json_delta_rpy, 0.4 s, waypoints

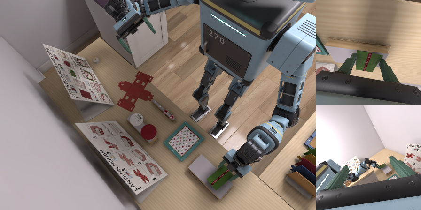R 403 -183 1308, 19 98 -7, 92 -21 -32, 110. L 452 370 882, 44 -4 -90, 11 99 1, 63. Camera 705 331 1974, -22 -36 -91, -73 68 -10

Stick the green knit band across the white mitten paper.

{"right": {"position": {"x": 0.1, "y": -0.1, "z": -0.1}, "rotation": {"roll": 0.0, "pitch": 0.0, "yaw": 0.1}}, "left": {"position": {"x": 6.6, "y": -69.9, "z": 11.6}, "rotation": {"roll": 0.1, "pitch": 0.9, "yaw": -24.9}, "grip": 0.55}}
